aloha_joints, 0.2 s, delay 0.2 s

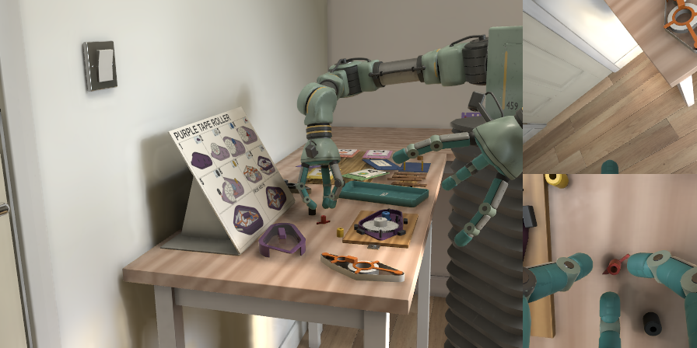R joints 79 55 -89 110 -116 82 -83, 470 -222 50, 6 27 -96, 41 -88 -23, 32, tips 0 -24 147, 21 12 146, -21 12 146. L joints 31 58 -9 121 -126 89 -126, 505 280 203, 57 -52 -64, -72 -69 -8, 142, tips 0 82 147, 71 -41 147, -71 -41 147. Torso joints 331. Base. Camera 1013 1015 441, -30 -93 -23, -95 31 -4
[0.547, 1.008, -0.157, 2.116, -2.206, 1.560, -2.196, 1.00, 0.000, 0.082, 0.147, 0.071, -0.041, 0.147, -0.071, -0.041, 0.147, 1.371, 0.956, -1.549, 1.921, -2.032, 1.434, -1.453, 0.23, 0.000, -0.024, 0.147, 0.021, 0.012, 0.146, -0.021, 0.012, 0.146, 0.331, 0.000, 0.000, 0.000]

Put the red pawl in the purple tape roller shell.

[0.545, 1.008, -0.156, 2.117, -2.206, 1.559, -2.196, 1.00, 0.000, 0.082, 0.147, 0.071, -0.041, 0.147, -0.071, -0.041, 0.147, 1.518, 0.788, -1.755, 1.885, -2.163, 1.624, -1.672, 0.23, 0.000, -0.025, 0.147, 0.021, 0.012, 0.147, -0.021, 0.012, 0.146, 0.331, 0.000, 0.000, 0.000]
